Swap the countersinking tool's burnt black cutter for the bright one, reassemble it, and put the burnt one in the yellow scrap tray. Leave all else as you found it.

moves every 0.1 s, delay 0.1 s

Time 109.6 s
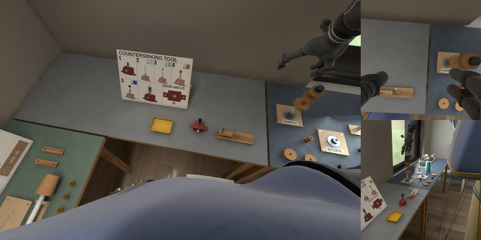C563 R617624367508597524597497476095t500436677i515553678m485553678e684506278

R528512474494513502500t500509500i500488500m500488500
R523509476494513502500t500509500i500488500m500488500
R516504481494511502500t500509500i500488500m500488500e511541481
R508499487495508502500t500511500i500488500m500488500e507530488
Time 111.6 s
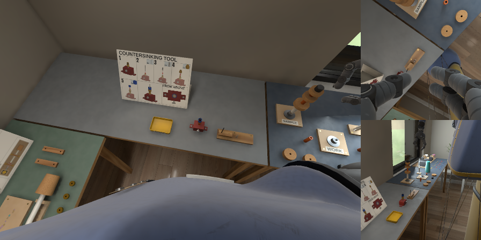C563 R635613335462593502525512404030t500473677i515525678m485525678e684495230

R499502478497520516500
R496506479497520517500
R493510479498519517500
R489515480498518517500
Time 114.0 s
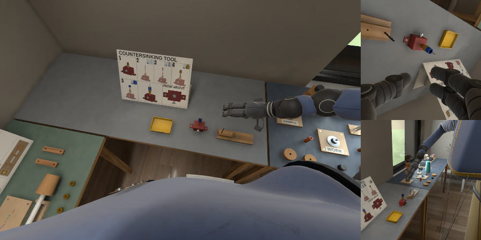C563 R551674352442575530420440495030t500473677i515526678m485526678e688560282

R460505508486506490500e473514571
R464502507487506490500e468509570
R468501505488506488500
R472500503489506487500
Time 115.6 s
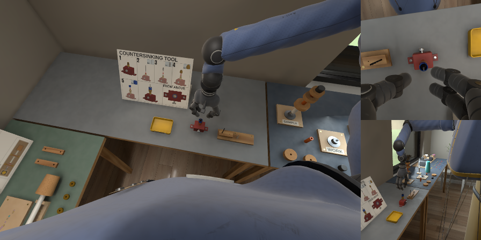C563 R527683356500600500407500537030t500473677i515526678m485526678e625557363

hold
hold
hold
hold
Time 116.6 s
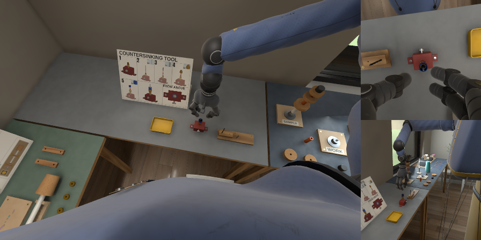C563 R526683355500600500407500537030t500473677i515526678m485526678e624557363

hold
R499506499
R498514498
R497525498
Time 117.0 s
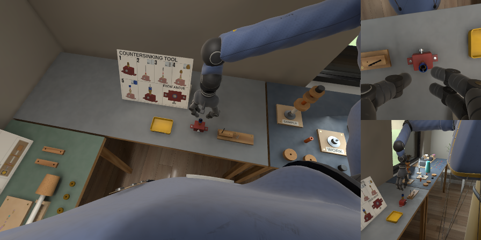C563 R526686355500600500407500537030t500473677i515526678m485526678e624559364

R497533498
R498533498e500523497
R499528498e500518497
R500520499e501513497
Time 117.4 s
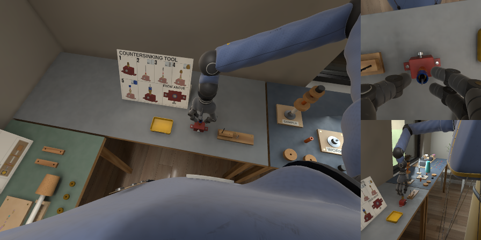C563 R525699355500600499407501537030t500473677i515526678m485526678e622568363

R499515498e502510497
R499507499
hold
R499499499
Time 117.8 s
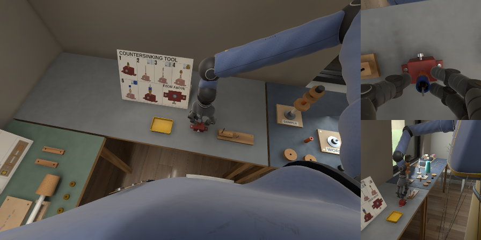C563 R525704355500600500407500537030t500473677i515526678m485526678e621571363

Rt500504500i500495500m500495500
Rt500505500
Rt500505500i500494500m500494500
Rt500505500i500494500m500494500
Rt500505500i500494500m500494500
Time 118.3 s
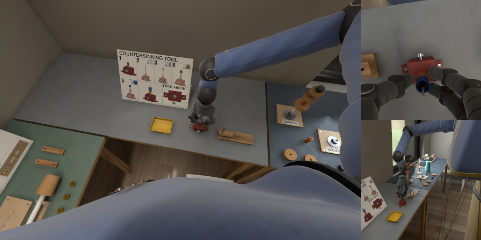C563 R525704355500600500407500537020t500478677i515520678m485520678e621571363

Rt500505500i500494500m500494500
Rt500505500i500499500m500494500
Rt500505498i500495498m500496498
Rt500515493i500487494m500488494
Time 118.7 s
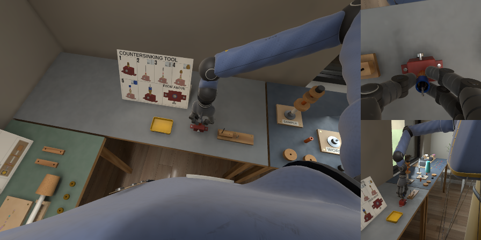C563 R525704355500600500407500537011t500482677i515517679m485515679e622571363

Rt500520490i500483492m500484492
Ri500484493
Rm500486494
hold
Rt500520491i500484494m500485494
Rt500522489i500481492m500483493
Rt500525487i500479491m500481492
Rt500526487i500479491m500481492
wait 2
R498498498501493500500
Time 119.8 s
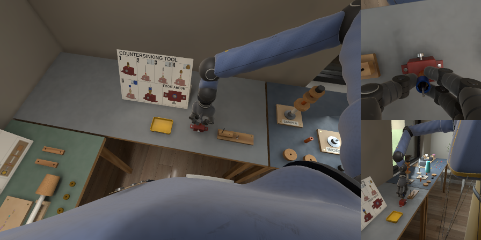C563 R525704355500600500407500537007t500484676i515514677m485512677e621571363

R498498498501484500500
R498498498500471500500
R499498498499459500500e498490503
R499498498500452500500
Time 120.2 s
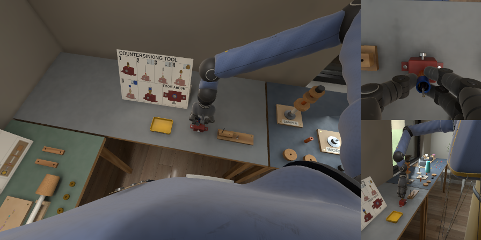C563 R525704355500600500400500508006t500484676i515514677m485512677e620569364

R499498499500450500500
R499498499500458500500e497490503
R499498500500469499500
R499498499500482499500
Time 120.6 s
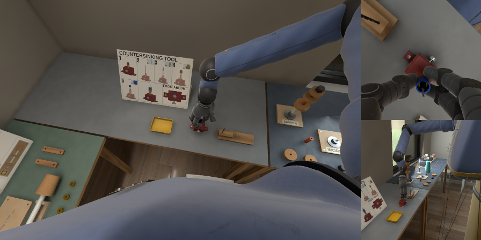C563 R525704356500600500415500447006t500484676i515513677m485512677e618565365

R499498499500493500500
Rt500523489i500483493m500484493
Rt500519491i500486494m500488494
Rt500517492i500487495m500489495
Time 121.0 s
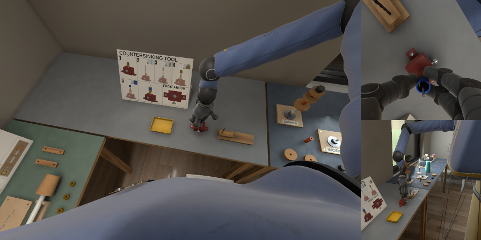C563 R525704356500600500422500438007t500484676i515514678m485512677e619565366

R499498499500495499500t500514494i500490496m500491496
R498498499500488500500t500511495i500491497m500493497
R498498499500475500500t500510496i500492497m500494498
R498498499500461500500t500509497i500493498e495490504
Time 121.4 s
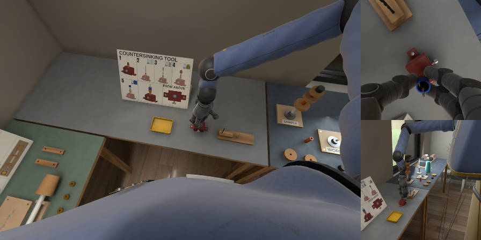C563 R525704356500600500430500429008t500483676i515514678m485513677e618564366

R498498499500452500500
R498498499500450500500t500510496
R498498499500450500500t500511496i500492497e493489504
R498498499501450500500
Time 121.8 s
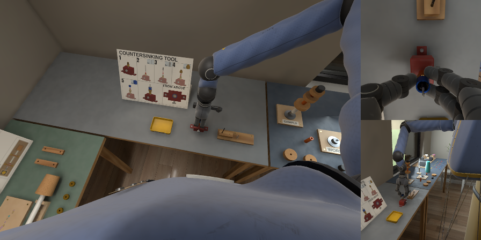C563 R525704356500600500492500400008t500483676i515514678m485513678e614559369

R498498498501450500500t500510496i500493497e493486505
R499498498500451500500m500494498
R499498498500451500500
R499498498500450500500e493487504
